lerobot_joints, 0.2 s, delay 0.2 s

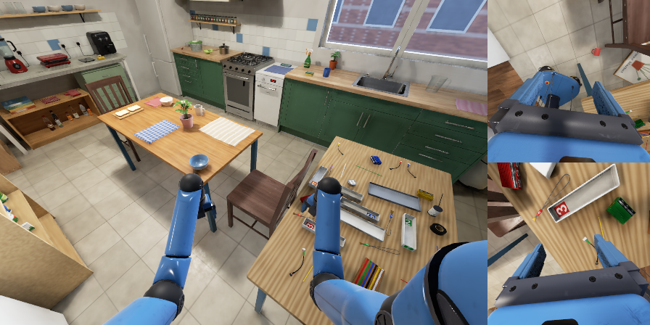R joints 25 15 98 0 -110 -139, 490 -402 161, 4 -2 -100, -91 -41 -3, 94. L joints -16 25 91 0 -115 -151, 554 75 202, 1 -1 -100, 22 -98 1, 94. Torso joints 770. Base. Camera 113 -16 902, 72 -14 -68, -19 -98 0
{"right_j1.pos": 24.6, "right_j2.pos": 15.4, "right_j3.pos": 97.6, "right_j4.pos": 0.2, "right_j5.pos": -110.3, "right_j6.pos": -138.6, "right_grip.pos": 100, "left_j1.pos": -16.4, "left_j2.pos": 25.1, "left_j3.pos": 90.5, "left_j4.pos": 0.3, "left_j5.pos": -114.7, "left_j6.pos": -150.9, "left_grip.pos": 100, "t1.pos": 770.3, "forward.pos": 0.0, "left.pos": 0.0, "turn_left.pos": 0.0}

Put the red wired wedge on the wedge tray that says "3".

{"right_j1.pos": 24.5, "right_j2.pos": 15.7, "right_j3.pos": 97.8, "right_j4.pos": 0.1, "right_j5.pos": -110.7, "right_j6.pos": -138.6, "right_grip.pos": 100, "left_j1.pos": -16.5, "left_j2.pos": 25.4, "left_j3.pos": 90.6, "left_j4.pos": 0.3, "left_j5.pos": -115.1, "left_j6.pos": -150.9, "left_grip.pos": 100, "t1.pos": 759.5, "forward.pos": 0.0, "left.pos": 0.0, "turn_left.pos": 0.0}
